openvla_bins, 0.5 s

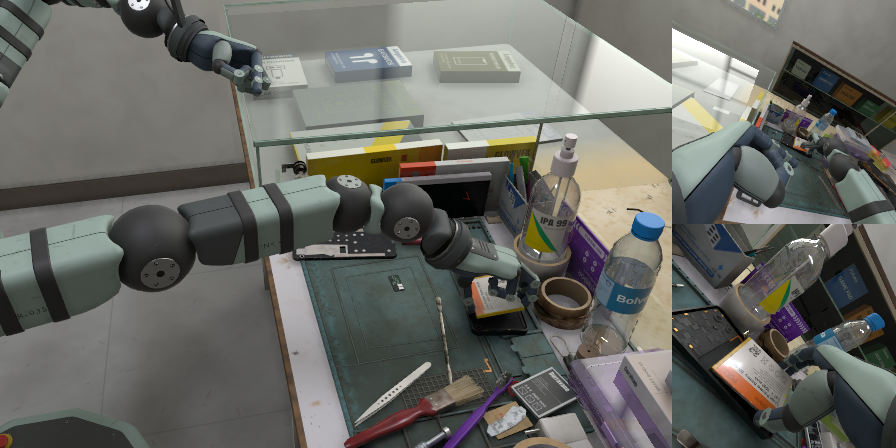R 216 104 822, 23 81 54, 97 -20 -12, 57, tips 12 5 104, 20 74 105, 5 74 105, -9 36 47. L -107 -180 813, 41 77 -49, -83 11 -54, 0, tips 18 -37 67, 15 -40 104, 5 -37 62, -8 -34 56. Camera 620, 0 -79 -61

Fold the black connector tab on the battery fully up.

128 129 128 128 128 128 132 128 128 128 128 128 128 128 128 128 128 128 128 128 128 128 128 128 128 0 128 128 128 128 128 128 128 128 128 128 128 128
